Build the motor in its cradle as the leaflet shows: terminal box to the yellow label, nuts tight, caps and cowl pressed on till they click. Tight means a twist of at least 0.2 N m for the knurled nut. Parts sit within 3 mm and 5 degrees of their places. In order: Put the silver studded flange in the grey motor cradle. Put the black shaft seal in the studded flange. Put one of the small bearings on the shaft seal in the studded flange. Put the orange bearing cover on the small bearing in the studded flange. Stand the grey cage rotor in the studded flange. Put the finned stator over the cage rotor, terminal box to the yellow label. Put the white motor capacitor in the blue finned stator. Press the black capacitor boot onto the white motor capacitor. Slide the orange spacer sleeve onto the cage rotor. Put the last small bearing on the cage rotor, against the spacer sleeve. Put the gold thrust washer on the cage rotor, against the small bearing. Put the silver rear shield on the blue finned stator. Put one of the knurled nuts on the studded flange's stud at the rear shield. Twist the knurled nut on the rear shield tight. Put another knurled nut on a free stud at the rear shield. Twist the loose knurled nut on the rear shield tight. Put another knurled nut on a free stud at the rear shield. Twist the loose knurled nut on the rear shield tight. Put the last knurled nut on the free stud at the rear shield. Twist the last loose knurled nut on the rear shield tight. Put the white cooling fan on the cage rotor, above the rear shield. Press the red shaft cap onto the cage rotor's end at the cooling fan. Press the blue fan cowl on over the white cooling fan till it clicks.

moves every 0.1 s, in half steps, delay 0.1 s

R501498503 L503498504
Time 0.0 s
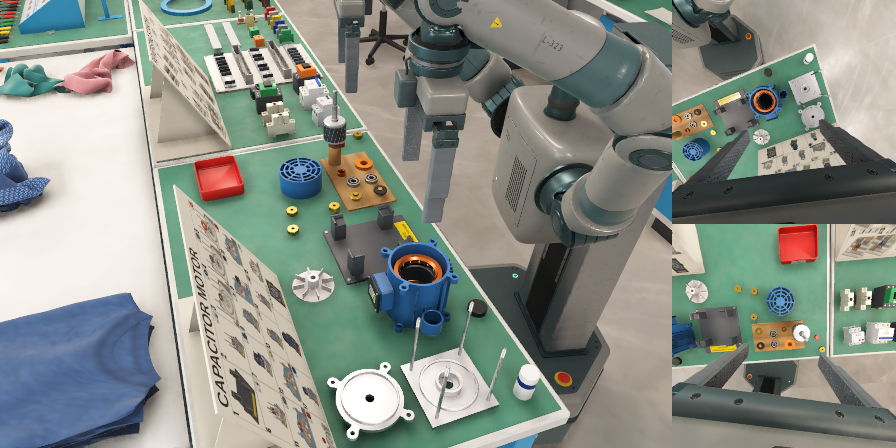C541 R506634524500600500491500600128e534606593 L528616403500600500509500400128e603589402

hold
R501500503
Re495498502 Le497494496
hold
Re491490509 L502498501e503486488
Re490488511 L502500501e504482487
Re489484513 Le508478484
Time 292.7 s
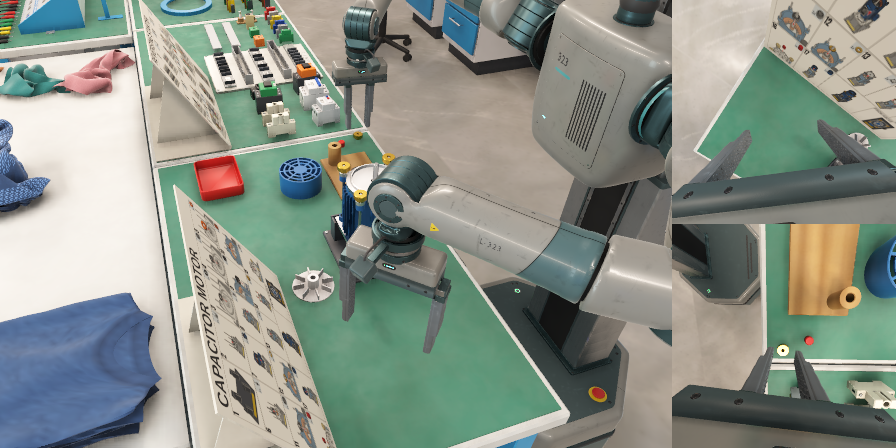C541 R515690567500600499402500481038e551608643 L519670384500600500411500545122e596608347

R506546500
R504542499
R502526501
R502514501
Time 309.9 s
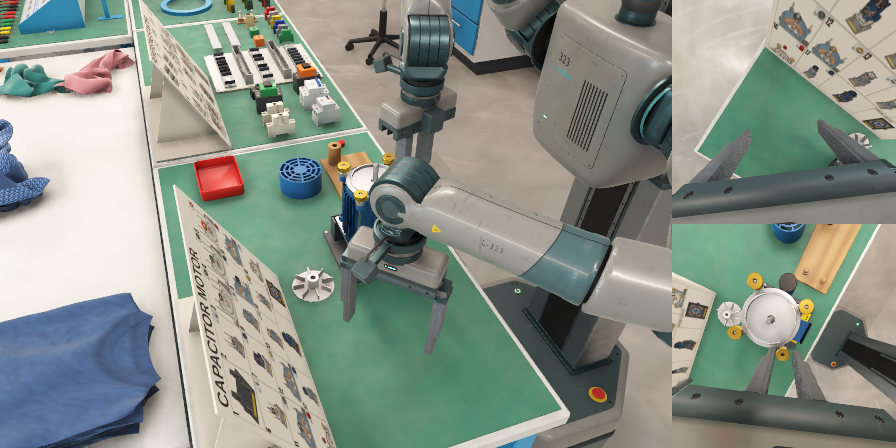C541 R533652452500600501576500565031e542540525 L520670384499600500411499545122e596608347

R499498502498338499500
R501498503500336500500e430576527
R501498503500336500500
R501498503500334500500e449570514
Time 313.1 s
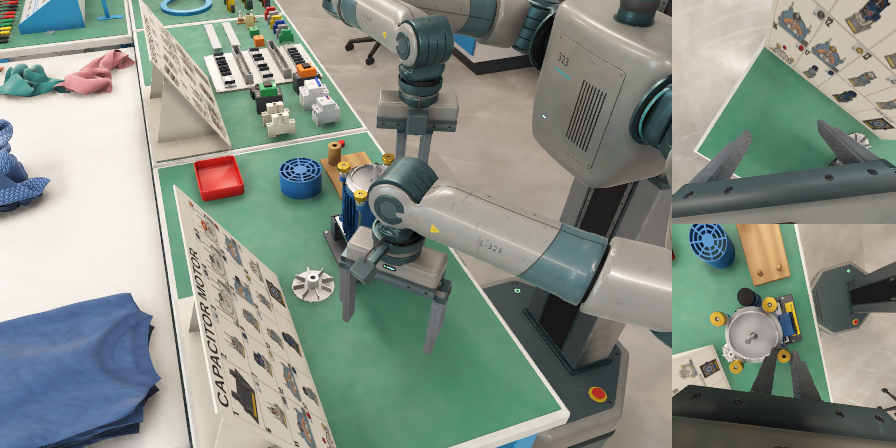C541 R533652452500600500599500485024e508593533 L519671384500600500411500545122e596608347

R501498503500650500500
R501498503499656502495e509466505
R501498503499658502500
R501498503499658502500e513456504
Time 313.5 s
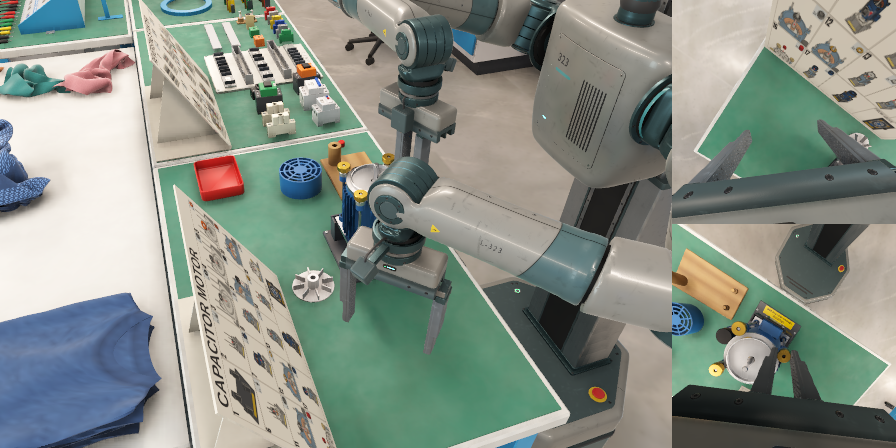C541 R533652452500600500559500419024e510588534 L519671384500600500411500545122e596608347

R501498503500658500500
R501498503500660500500
R501498504500662500500e516456501
R501498504500664500500
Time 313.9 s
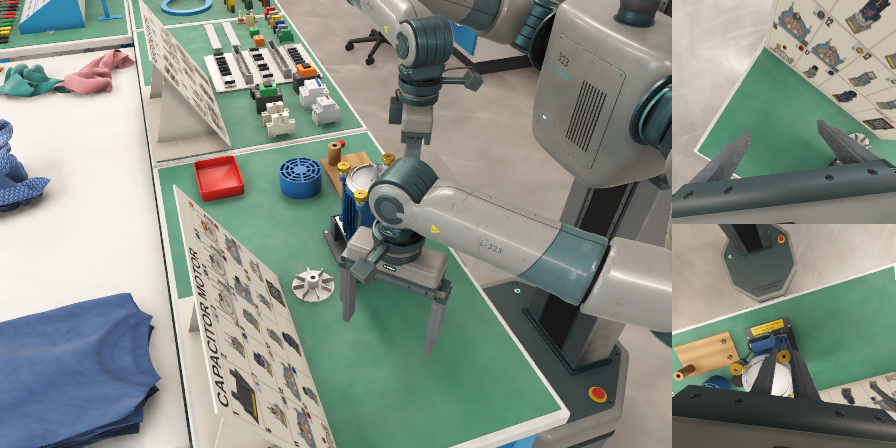C541 R533652452500600500477500403024e512581535 L519671384500600500411500545122e596608347

R501498504500666500500e522448499
R501498504502666501500
R501498504502666501500e527446494
R501498504502666501500
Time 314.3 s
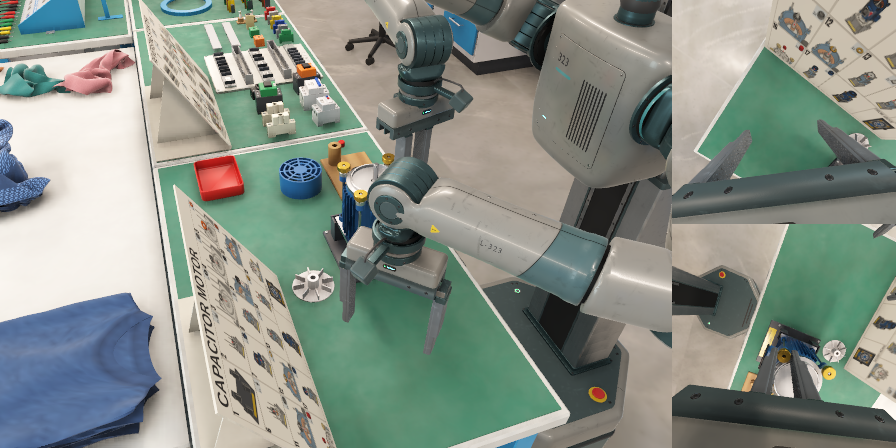C541 R533652452500600499410500456024e515573535 L519671384500600500411500545122e596608347

R501498504500666500500e532444492
R503498505500666500500
R503498505500666500500e538440487
R503496505500668500500
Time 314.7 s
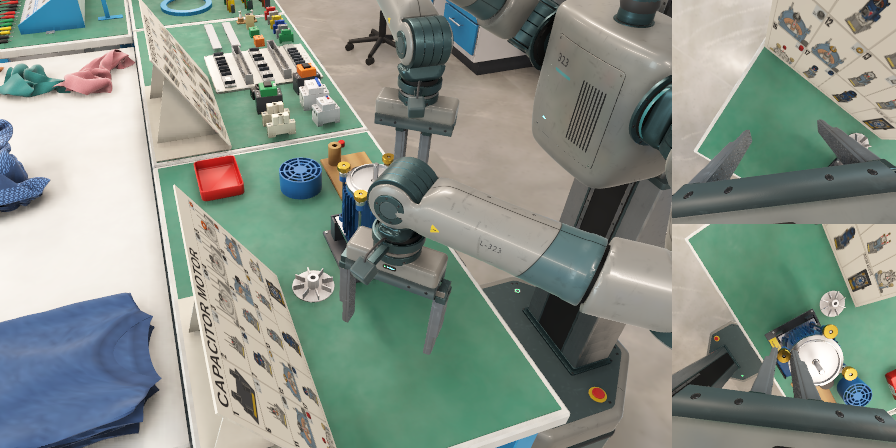C541 R533652452500600499410500543024e520564534 L519671384500600500411500545122e596608347

R503496505501668498500e547438480
R503496505501666498500
R503496505500666500500e556436472
R503496505502666501500
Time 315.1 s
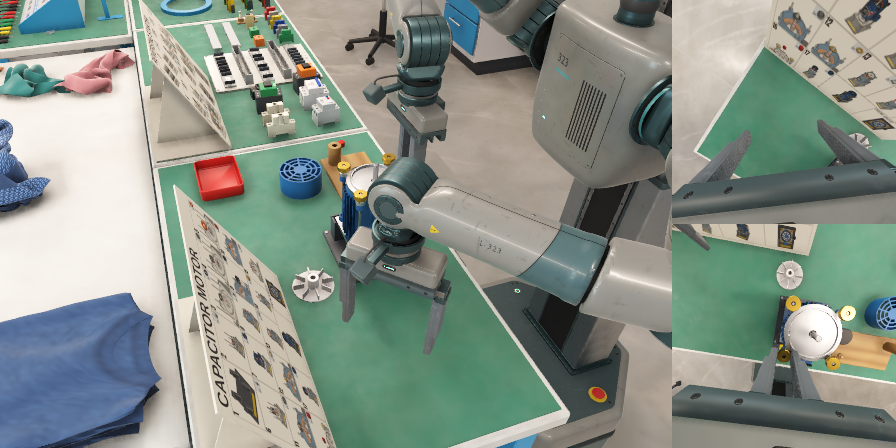C541 R533652452500600499477501597024e526554532 L519671384500600500411500545122e596608347

R503496503502666501500e567436463
R503496503502666501500
R503496503500666500500e578442456
R503496503500636500500
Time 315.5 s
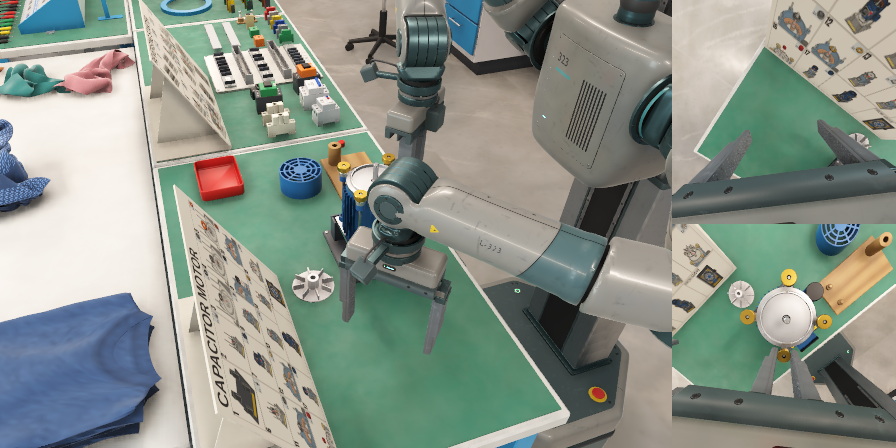C541 R533652452500600500562500579024e536544528 L519671384500600500411500545122e596608347

R503496503500588500500
hold
hold
hold
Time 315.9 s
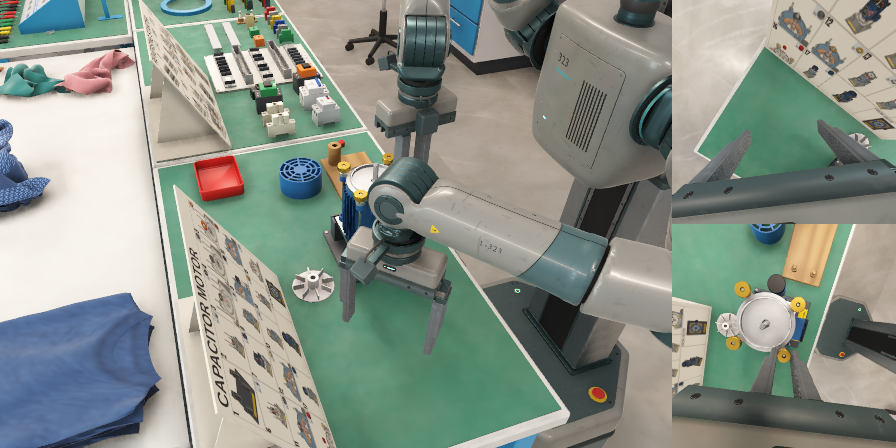C541 R533652452500600500592500540024e545538524 L519671384500600500411500545122e596608347

hold
R503496503500492500515
R503496503500450500508e451536520
R501496503500402500500
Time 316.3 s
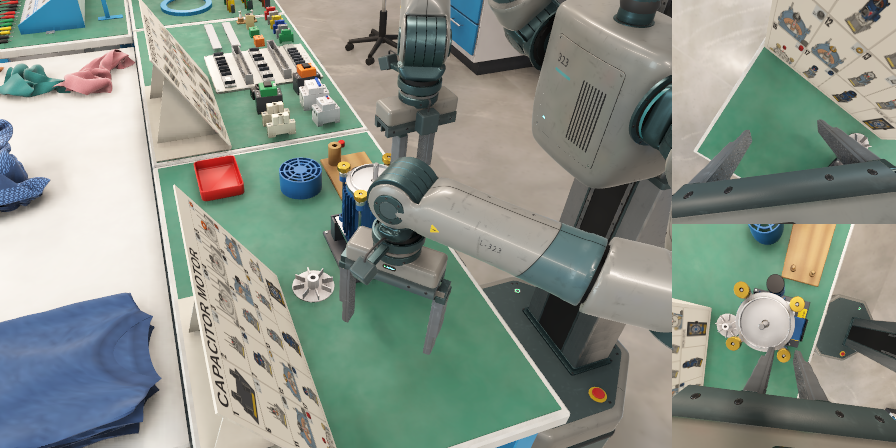C541 R533652452500600500591500542038e545538524 L519671384500600500411500545122e596608347

R499500504500362500500
R497500503500344500500e420572532
R499500502500338500500
R502498501500336500500e438568521
